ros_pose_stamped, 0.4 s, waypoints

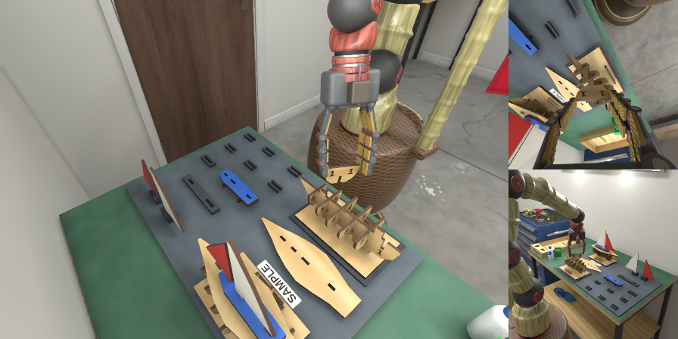R 411 243 983, 17 33 -93, -92 40 -2, 70. Base. Camera 765 501 1361, -36 -63 -69, -85 52 -4
pose: {position: {x: 0.4107, y: 0.2430, z: 0.9828}, orientation: {x: -0.539, y: 0.821, z: 0.093, w: 0.163}}
gripper: {position: 0.0698}
base: {forward: 0.0000, left: 0.0000, turn_left: 0.000}

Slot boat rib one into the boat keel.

pose: {position: {x: 0.4123, y: 0.3812, z: 0.9667}, orientation: {x: -0.727, y: 0.659, z: 0.136, w: 0.136}}
gripper: {position: 0.0600}
base: {forward: 0.0000, left: 0.0001, turn_left: 0.000}
